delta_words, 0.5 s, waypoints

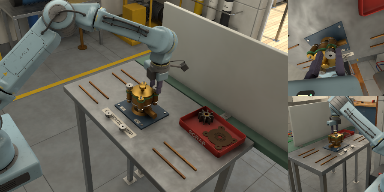R 76 601 837, 0 100 0, 48 0 -88, 34. Base. Camera 717, 3 60 80, 100 -4 0

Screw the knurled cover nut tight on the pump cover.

R right 10 away 14 ccw 67 B500500500
